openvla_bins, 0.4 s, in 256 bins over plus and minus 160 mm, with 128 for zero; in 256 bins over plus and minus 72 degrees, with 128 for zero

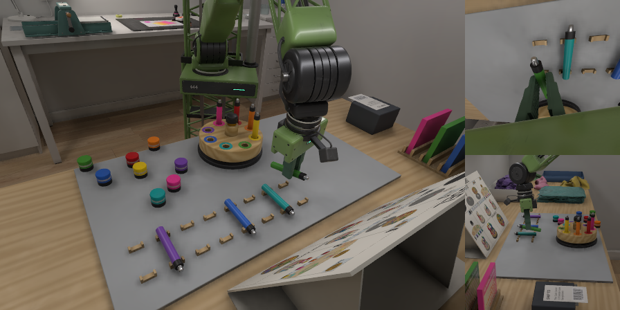R 129 44 622, -2 73 69, -74 45 -50, 14. Base. Camera 442, 6 -82 -57

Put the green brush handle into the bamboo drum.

117 106 130 118 129 101 0 128 128 128
